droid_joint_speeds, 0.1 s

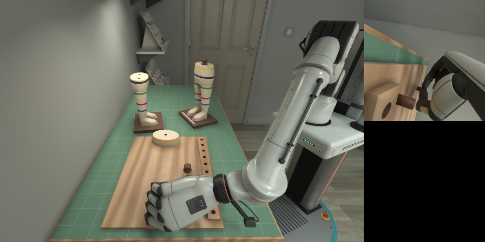R joints -25 54 79 -112 56 44, 836 119 29, 30 -81 -50, 94 34 1, 0, tips 25 52 155, 26 77 157, 10 62 96, -14 59 85, -30 57 77. Torso joints 531. Base. Camera 910 464 492, -34 -79 -50, -92 39 1

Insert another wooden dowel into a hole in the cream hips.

[-0.01, 0.05, -0.03, -0.02, 0.01, 0.03, 1.00, 0.000, 0.000, 0.000, 0.000, 0.000, 0.000, 0.000, 0.000, 0.000, 0.000, 0.000, 0.000, 0.000, 0.000, 0.000, 0.000, 0.000, 0.000, 0.00]
